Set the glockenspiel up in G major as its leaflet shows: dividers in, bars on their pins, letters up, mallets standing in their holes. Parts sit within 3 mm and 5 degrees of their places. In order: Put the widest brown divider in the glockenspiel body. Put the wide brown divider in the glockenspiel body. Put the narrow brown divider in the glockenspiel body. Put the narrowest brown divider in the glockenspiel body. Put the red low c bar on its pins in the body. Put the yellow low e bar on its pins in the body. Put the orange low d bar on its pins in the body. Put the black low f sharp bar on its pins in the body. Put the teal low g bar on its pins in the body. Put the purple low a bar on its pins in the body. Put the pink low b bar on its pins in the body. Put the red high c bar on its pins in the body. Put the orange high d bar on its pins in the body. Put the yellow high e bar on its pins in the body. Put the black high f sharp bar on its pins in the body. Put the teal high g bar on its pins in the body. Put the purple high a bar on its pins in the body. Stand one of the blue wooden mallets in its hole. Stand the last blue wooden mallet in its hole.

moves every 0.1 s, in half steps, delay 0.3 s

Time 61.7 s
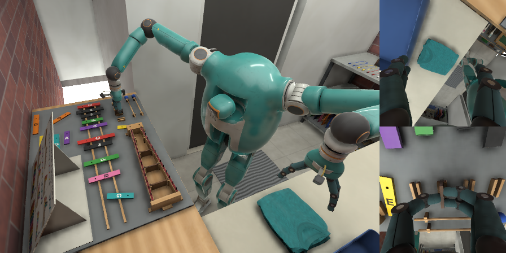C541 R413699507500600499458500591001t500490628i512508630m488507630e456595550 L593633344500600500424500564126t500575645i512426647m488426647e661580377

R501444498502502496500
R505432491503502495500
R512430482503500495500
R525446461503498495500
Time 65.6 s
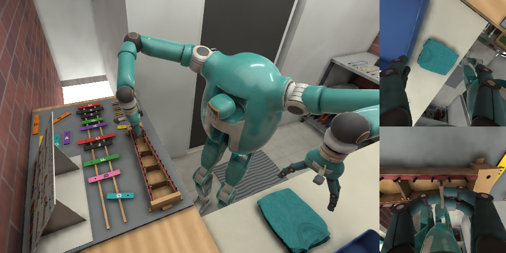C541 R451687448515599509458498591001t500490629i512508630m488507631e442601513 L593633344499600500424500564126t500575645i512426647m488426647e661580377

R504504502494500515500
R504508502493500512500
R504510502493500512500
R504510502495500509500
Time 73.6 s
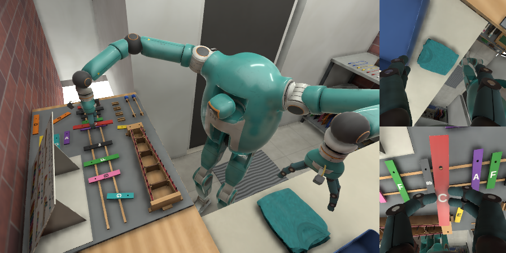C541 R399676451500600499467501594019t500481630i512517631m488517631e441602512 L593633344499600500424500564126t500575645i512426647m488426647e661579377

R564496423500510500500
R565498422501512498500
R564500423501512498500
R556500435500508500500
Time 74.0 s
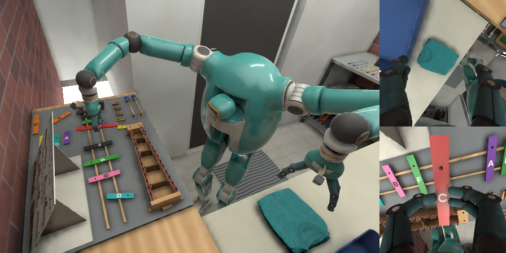C541 R410671438500600499475501597019t500481630i512517631m488517631e442598506 L593633343500600500423500564126t500575645i512426647m488426647e661580377

R545500447500506500500
R529500463498506499500
R516500479
R507500492
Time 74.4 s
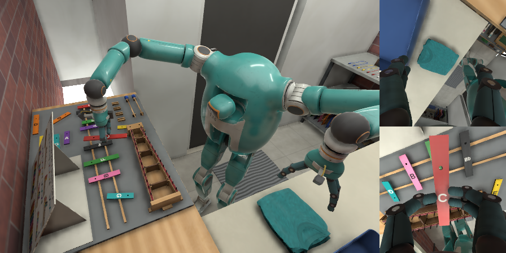C541 R423671422500600500483500598019t500481630i512517631m488517631e442598495 L593633343500600500424500564126t500575645i512426647m488426647e661580377

hold
hold
R500500500 B499499502
B497495507
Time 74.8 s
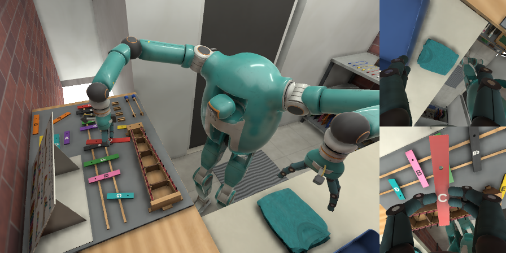C541 R426671418500600499485501599019t500481630i512517631m488517631e443598491 L593633344499600500424500564126t500575645i512426647m488426647e661580377

B495490514
B492485521
B489481528
B487476534
B486472540
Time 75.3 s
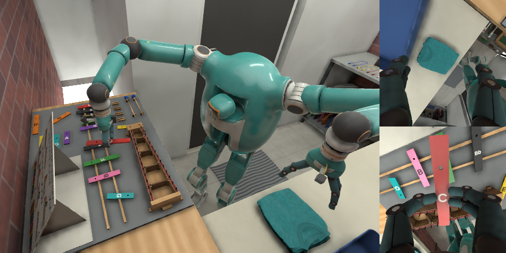C541 R427671417500600500483501599019t500481630i512517631m488517631e442599490 L596633346499600500422500563126t500575645i512426647m488426647e662580381

B484469545
B482467549
B482465551
B481463553
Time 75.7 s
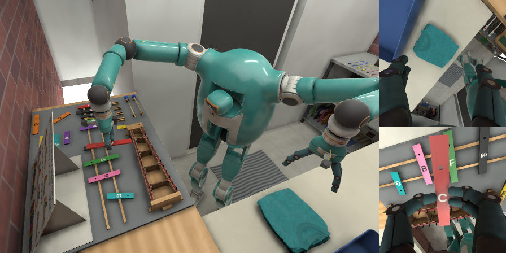C541 R429671414500600500473501596019t500481630i512517631m488517631e436598487 L604633360499600500416500555126t500575645i512426647m488426647e666580401

B481462554
B481462554
R500500500 B481463553
B482465550
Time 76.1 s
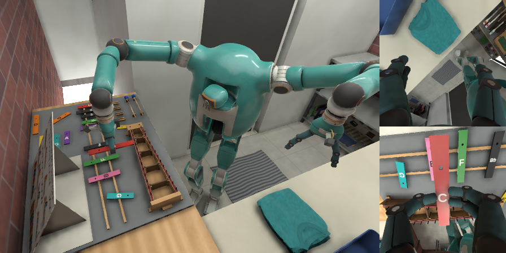C541 R432671408501600500458501591019t500481630i512517631m488517631e428598482 L614633382499600499409500541126t500575645i512426647m488426647e669580433

B483468547
B485471543
B486474538
B488478533
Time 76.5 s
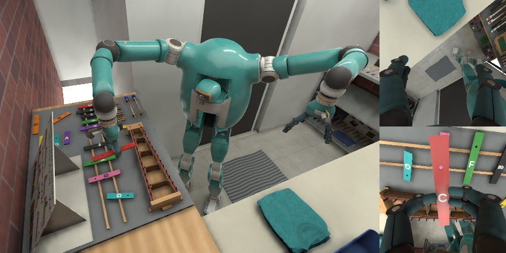C541 R437671403501600500444501583019t500481630i512517631m488517631e421599475 L620633407500600499403500526126t500575645i512426647m488426647e667580466

B490482526
B493487519
B496492512
hold
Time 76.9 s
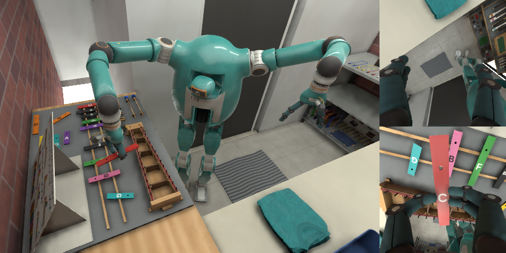C541 R441671400501600500435501576019t500481630i512517631m488517631e417599470 L622633425500600499401500514126t500575645i512426647m488426647e662580489

hold
hold
hold
hold
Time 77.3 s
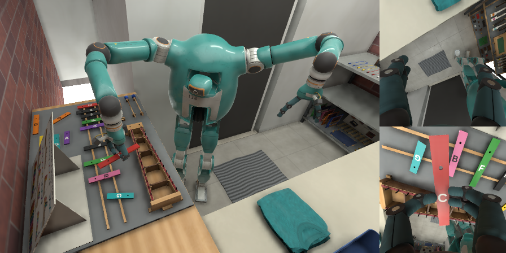C541 R442671399501600500432501573019t500481630i512517631m488517631e415598468 L622633432500600499400500510126t500575645i512426647m488426647e659580497

R500504500 L500502500
R500524500503500501500e489534492 L500518496503500501500e500508491
R500544500504500500500e476572488 L500538496504500500500e506536481
R498552501e467588488 L498544496e523580475
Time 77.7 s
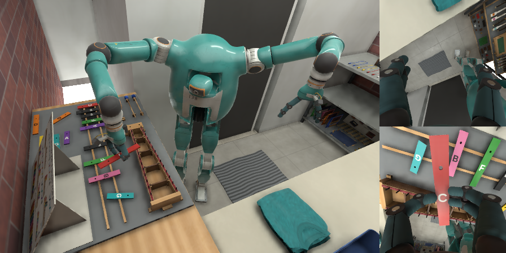C541 R442671399501600500432501573019t500481630i512517631m488517631e415598468 L622633431500600499401500510126t500575645i512426647m488426647e659580497

R496524497e469574496 L498530501e531604477
R500500500496500500500e476556501 L500514504496500500500e525592483
R500484500494500501500e487532505 L501496506496500500500e515554490
R499484498e497510504 Le505514497
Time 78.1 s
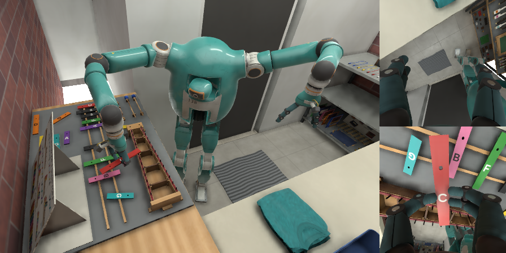C541 R442680399501600503432499573019t500481630i512517631m488517631e411611465 L622640430500600502400500510126t500575645i512426647m488426647e661588493

hold
hold
hold
R509502495500502500500 L500500500
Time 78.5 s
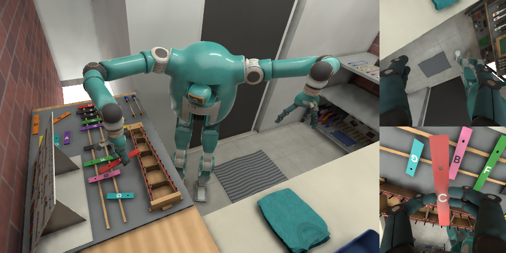C541 R442678399501600499432501573019t500481630i512517631m488517631e408619466 L622641431500600499400500510126t500575645i512426647m488426647e665602491

R520502490500504500500
R536504482500508500500
R551506472500510500500
R570506462500514500500
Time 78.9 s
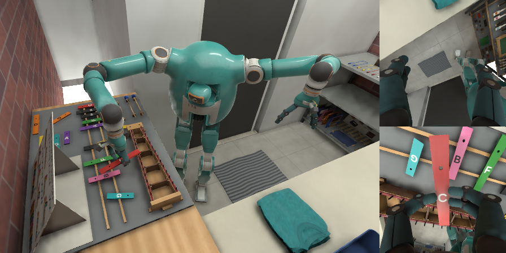C541 R443679398501600499432501573019t500481630i512517631m488517631e408620465 L622641431500600499400500510126t500575645i512426647m488426647e665601491

R584508457500518500500
R591510453500518500500
R590510452500518500500
R588512452500518500500
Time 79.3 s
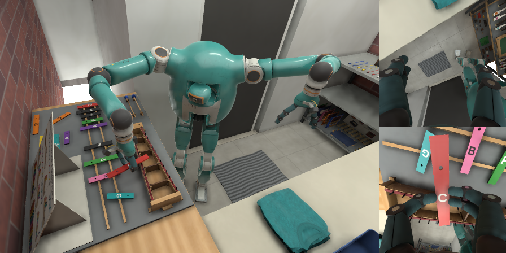C541 R454680392501600500438501578019t500481630i512517631m488517631e416622457 L622641431500600499400500510126t500575645i512426647m488426647e664601491

R581512456500516500500
R568512465500514500500
R552508473499512498500
R534508483
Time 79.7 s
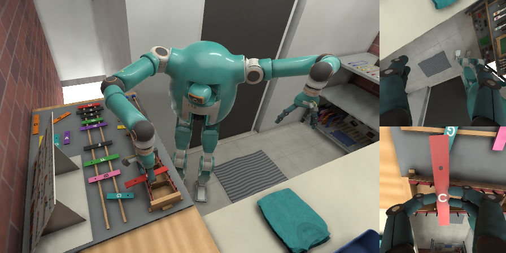C541 R473683382500600500450500586019t500481630i512517631m488517631e433624445 L622641431500600499400500510126t500575645i512426647m488426647e664601491

R520504487500504500500
R512502492
R505500497
hold
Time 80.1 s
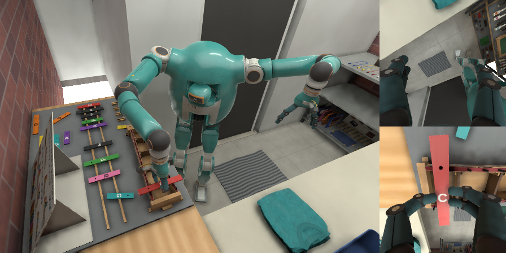C541 R485685376501600500457500590019t500481630i512517631m488517631e446625440 L622641431500600499400500510126t500575645i512426647m488426647e664601491

R500500500
hold
hold
hold
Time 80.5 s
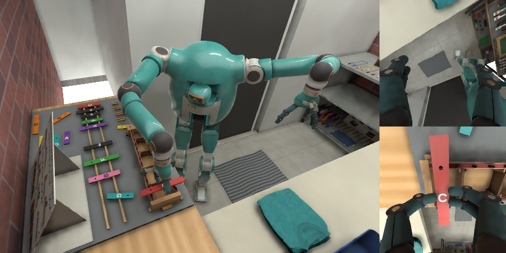C541 R487685375500600500458500591019t500481630i512517631m488517631e449625439 L622641431500600499400500510126t500575645i512426647m488426647e665601491

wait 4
R502504499
R502508499498500501500
R500514500
R500516500
R500516500
R500516500
